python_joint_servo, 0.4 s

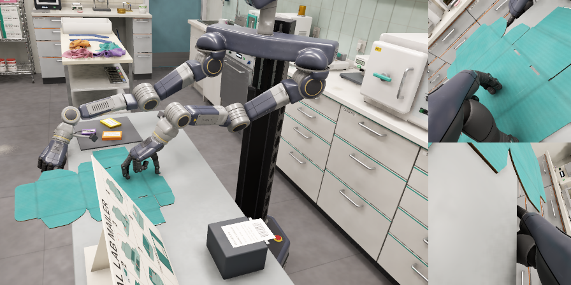R joints 38 67 -30 16 62 -50 -84, 679 -509 788, 21 -27 -94, 84 54 4, 0, tips 38 83 86, 26 140 101, 5 40 64, -10 37 59, -21 38 54. L joints -54 62 44 53 -26 -68 -22, 574 -181 876, 1 -1 -100, -76 65 -1, 84, tips 15 4 124, 24 -96 126, 6 -95 125, -10 -40 67, -22 -39 60. Torso joints 531. Base. Camera 1363 464 1519, -80 -39 -46, -47 88 7
right.servo_j([0.666, 1.162, -0.522, 0.277, 1.084, -0.872, -1.471])
right.gripper.move(0.000)
right.move_thumb(0.038, 0.083, 0.086)
right.move_index(0.026, 0.140, 0.101)
right.move_middle(0.005, 0.040, 0.064)
right.move_ring(-0.010, 0.037, 0.059)
right.move_little(-0.021, 0.038, 0.054)
left.servo_j([-0.950, 1.088, 0.775, 0.922, -0.449, -1.180, -0.391])
left.gripper.move(0.084)
left.move_thumb(0.015, 0.004, 0.124)
left.move_index(0.024, -0.096, 0.126)
left.move_middle(0.006, -0.095, 0.125)
left.move_ring(-0.010, -0.040, 0.067)
left.move_little(-0.022, -0.039, 0.060)
torso.move(0.531)
base.move(0.000, 0.000, 0.000)

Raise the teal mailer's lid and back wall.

right.servo_j([0.616, 1.184, -0.517, 0.228, 1.081, -0.842, -1.459])
right.move_middle(0.005, 0.039, 0.064)
right.move_ring(-0.010, 0.038, 0.059)
right.move_little(-0.021, 0.038, 0.055)
left.servo_j([-0.942, 1.074, 0.783, 0.888, -0.449, -1.165, -0.390])
left.gripper.move(0.083)
left.move_thumb(0.017, -0.001, 0.125)
left.move_middle(0.006, -0.102, 0.127)
left.move_little(-0.021, -0.039, 0.060)
torso.move(0.530)
